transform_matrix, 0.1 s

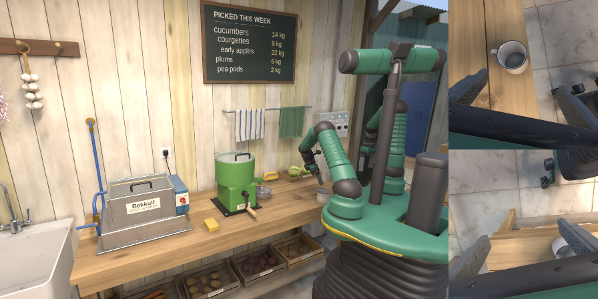R 284 -435 1150, 0 0 -100, 0 100 0, 110. L 472 -199 1072, -5 -51 -86, -87 45 -22, 110. Base. Camera -398 1087 1643, 82 -52 -25, -54 -84 -2
right matrix: -1.000 0.000 -0.002 0.284 0.000 1.000 0.001 -0.435 0.002 0.001 -1.000 1.150; gripper: 0.110
left matrix: -0.493 -0.869 -0.049 0.472 -0.733 0.445 -0.514 -0.199 0.468 -0.217 -0.857 1.072; gripper: 0.110
base: 0.000 0.000 0.000

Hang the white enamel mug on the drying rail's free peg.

right matrix: -1.000 0.000 -0.003 0.284 0.000 1.000 0.002 -0.435 0.003 0.002 -1.000 1.150
left matrix: -0.351 -0.936 -0.020 0.471 -0.774 0.302 -0.557 -0.226 0.527 -0.179 -0.831 1.056
